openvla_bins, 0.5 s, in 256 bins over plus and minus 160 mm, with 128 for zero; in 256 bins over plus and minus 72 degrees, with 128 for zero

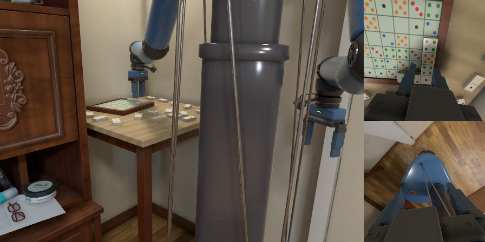R 409 76 820, -2 97 26, 36 25 -90, 94. L -217 -130 1385, -2 96 26, 55 -21 81, 38. Base. Camera 1078, 2 -96 -26

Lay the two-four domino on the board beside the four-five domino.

128 128 128 128 128 128 255 204 145 68 127 161 136 112 128 128 128
